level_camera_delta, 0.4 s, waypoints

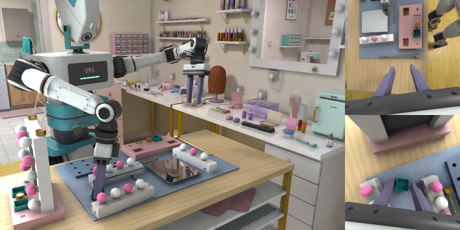R -228 474 830, -17 98 -3, -13 0 99, 51. L 99 297 1327, -8 97 -23, -69 11 72, 47. Base. Camera 503, 0 27 96, 100 -1 0

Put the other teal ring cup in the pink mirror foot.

R500500500501500500481
